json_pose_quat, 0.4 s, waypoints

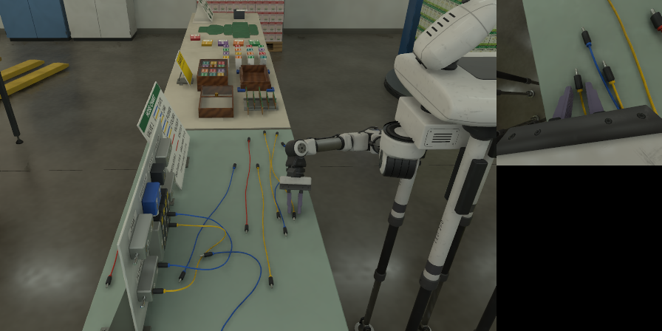R 540 -84 16, 6 58 -81, 99 -11 -1, 25. Base. Camera 763 1075 939, -4 -85 -53, -100 4 1
{"arm": {"position": [0.540, -0.084, 0.016], "rotation": [0.208, -0.709, -0.635, -0.225], "gripper": 0.025}, "base": [0.000, 0.000, 0.000]}

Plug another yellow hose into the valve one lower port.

{"arm": {"position": [0.542, -0.073, 0.017]}}
